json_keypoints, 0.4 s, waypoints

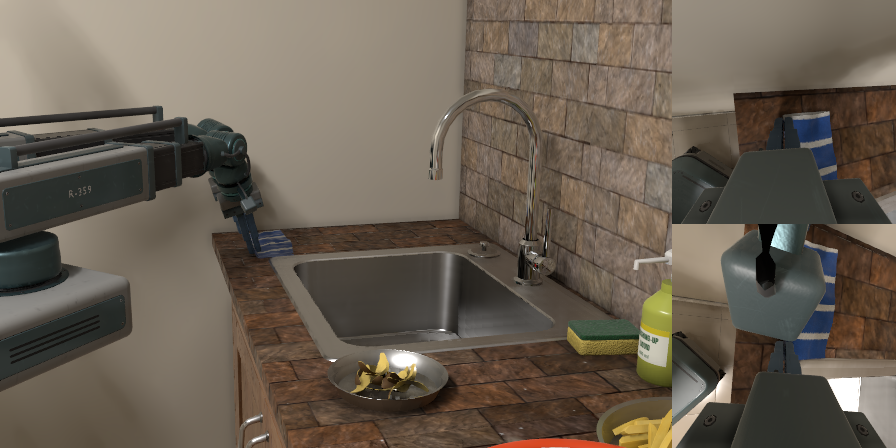R 665 -121 23, 41 5 -91, 68 -68 27, 2. L 779 -6 24, 42 4 -91, 67 -68 28, 2. Camera -650 -1119 486, 83 50 -25, 52 -85 0
{"right": {"points": [615.9, -126.8, 132.3, 657.7, -113.5, 20.1, 672.7, -128.4, 26.1]}, "left": {"points": [728.3, -11.5, 132.7, 786.3, -13.8, 27.1, 771.5, 1.2, 20.9]}}

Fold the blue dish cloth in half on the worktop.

{"right": {"points": [615.5, -126.7, 131.9, 652.8, -108.7, 17.8, 677.3, -133.1, 27.7]}, "left": {"points": [728.6, -11.3, 133.0, 791.3, -18.3, 29.3, 767.1, 6.3, 19.3]}}
